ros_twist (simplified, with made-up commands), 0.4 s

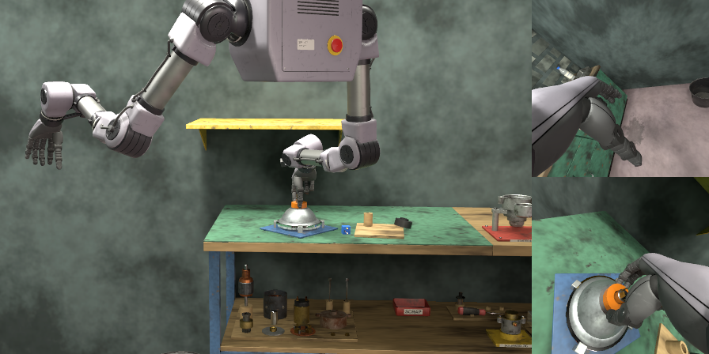R 458 -362 97, -1 1 -100, 87 -49 -1, 46, tips 16 15 124, 23 76 125, 5 76 125, -11 40 65, -27 38 58. L 592 425 273, 0 0 -100, -100 0 0, 96, tips 15 12 123, 26 -105 124, 5 -106 125, -16 -106 122, -40 -102 103. Base. Camera -1390 1046 530, 81 -56 -15, -57 -82 0

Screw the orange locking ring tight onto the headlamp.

right_twist: {linear: {x: 0.001, y: -0.003, z: -0.001}, angular: {x: 0.00, y: -0.01, z: -2.19}}
right_gripper: {position: 0.030}
right_thumb: {thumb_x: 0.001, thumb_y: 0.007, thumb_z: -0.003}
right_index: {index_x: 0.000, index_y: -0.009, index_z: -0.002}
right_middle: {middle_x: 0.000, middle_y: -0.007, middle_z: -0.004}
right_ring: {ring_x: 0.000, ring_y: 0.000, ring_z: -0.006}
right_little: {little_x: 0.000, little_y: 0.000, little_z: -0.007}
left_twist: {linear: {x: 0.000, y: 0.000, z: 0.000}, angular: {x: 0.00, y: 0.00, z: 0.00}}
left_gripper: {position: 0.096}
left_thumb: {thumb_x: 0.000, thumb_y: 0.000, thumb_z: 0.000}
left_index: {index_x: 0.000, index_y: 0.000, index_z: 0.000}
left_middle: {middle_x: 0.000, middle_y: 0.000, middle_z: 0.000}
left_ring: {ring_x: 0.000, ring_y: 0.000, ring_z: 0.000}
left_little: {little_x: 0.000, little_y: 0.000, little_z: 0.000}
cmd_vel: {linear: {x: 0.000, y: 0.000}, angular: {z: 0.000}}
